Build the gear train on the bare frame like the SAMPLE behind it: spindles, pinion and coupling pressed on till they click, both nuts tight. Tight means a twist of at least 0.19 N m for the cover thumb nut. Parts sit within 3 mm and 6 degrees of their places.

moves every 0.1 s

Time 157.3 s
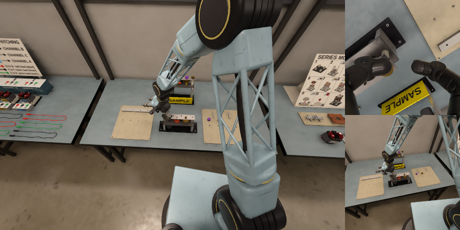C555 R481694387487599511424483562028t500472658i530623658m500523660r470624657e531530330

R495507516500492501500
R503507514500491502500t500497504
R510507512501491502500
R515507505501491502500t500497504
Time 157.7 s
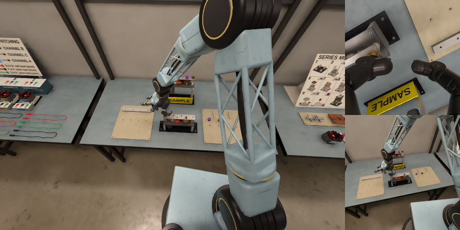C555 R481694392486599509417484553026t500474658i530623658m500523660r470624657e535533333

R516507499501490502500
R515506493501490502500
R514505489500492501500
R511501487500495501500t500491505
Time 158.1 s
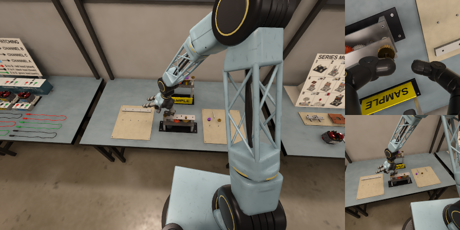C555 R486694390484598507411483541022t500478657i530623658m500523660r470624657e541532334

R509499488500498500500t500489505m500502500
R506501489497499495500t500488504
R503504492495500489500t500491502
R500507496495500489500t500499498
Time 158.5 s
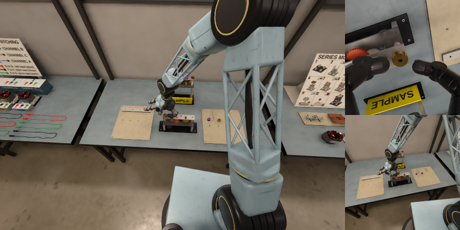C555 R489694386492600503409491540035t500467662i530623658m500525660r470624657e538531332

R500507499496500491500t500504497
R502505500t500506497
R500503500t500506498i500501498m500498500
R499502499t500506499m500495500
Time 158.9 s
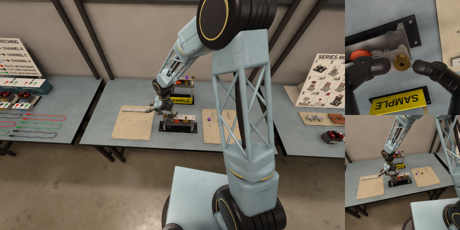C555 R489697385499600500409500540031t500471659i530623659m500525660r470624657e533533334

R500502500
Rm500495500
Rt500503500m500495500
Rt500498500m500495500
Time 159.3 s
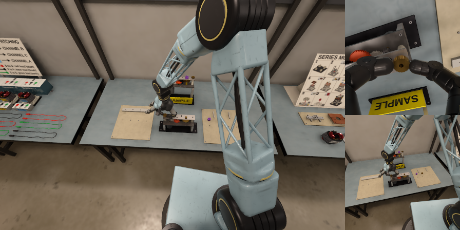C555 R489697385500600500408500540021t500475659i530619662m500520661r470624657e532534334

Rt500502498i500505496m500494497r500499501
R501500500500503500500t500510494i500502498m500484490r500494505
R501500500500522500500t500517490i500498502m500475483r500493506
R501500500500543500500t500518490i500493505m500473482r500492506
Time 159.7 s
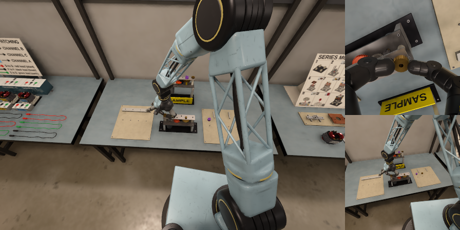C555 R489697385500600500420500560018t500477657i530618663m500518659r470619662e531533333

R501500500500553500500t500518491i500493506m500472482r500492506
R501500499500555500500i500493505m500471482r500492506
R501500499500555500500i500492505r500492505
R501500499500555499500i500492505r500492505
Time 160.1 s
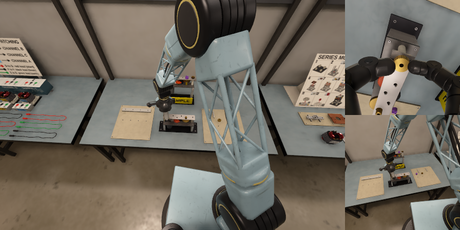C555 R490697385499600500490500600017t500478657i530609669m500518660r470610668e521533328

R501501500500555499500i500493504r500492505
R500501499500555500500i500493504r500492505
R501501499500551500500i500494503r500492505
R500502499500543499500i500495503m500471481r500493504
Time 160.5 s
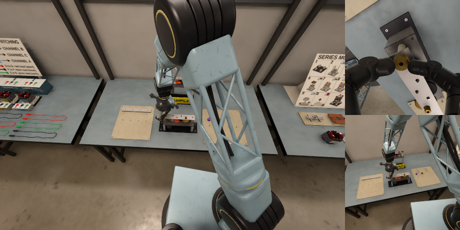C555 R490696385500600499563501578017t500477658i530601674m500518660r470601674e511533323

R500503500501531499500
R499503500501515500500t500518489i500496502
Ri500498500
hold
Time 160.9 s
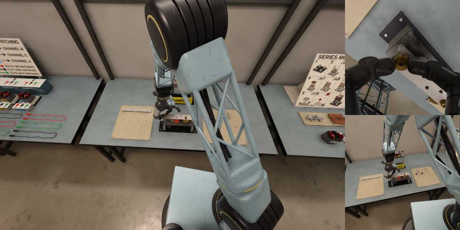C555 R489696385499600500577500564017t500477658i530597676m500517660r470598675e507533320

Ri500499500r500499500
R500503500500502499500i500498501
R500503499500507499500
R500503499500509500500r500498501
